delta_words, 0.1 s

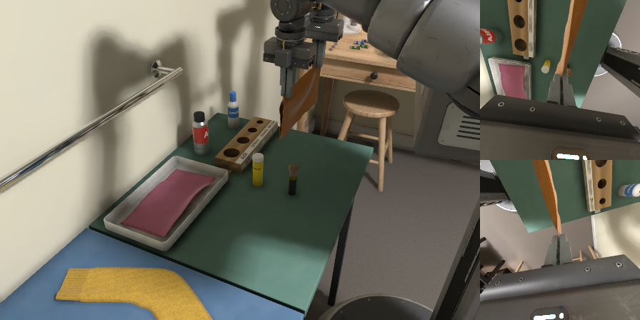R 210 426 1100, 0 100 0, -87 0 49, 2. L 108 427 919, 0 100 0, 87 0 -49, 2. Base. Camera 685, -1 56 83, 100 1 0

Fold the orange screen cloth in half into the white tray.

R left 2 near 2 tipaway 0 close 2 L left 2 near 2 close 2 B500500500
